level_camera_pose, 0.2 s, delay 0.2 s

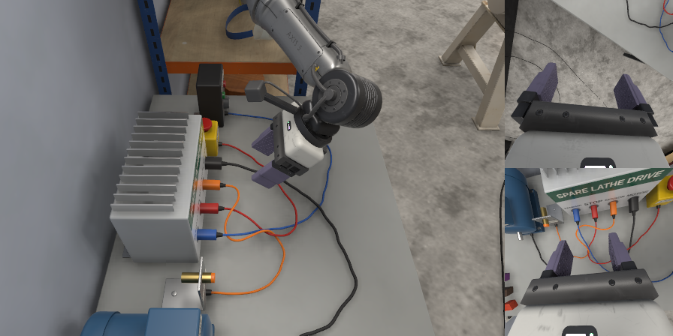R 25 468 394, -63 78 0, 0 0 100, 60. L 457 261 143, -30 95 -11, -32 1 95, 94. Camera 1569, 1 78 63, 100 -1 0
R506617348437578500500500600060 L614565286470595489468501595094

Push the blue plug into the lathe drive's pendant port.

done
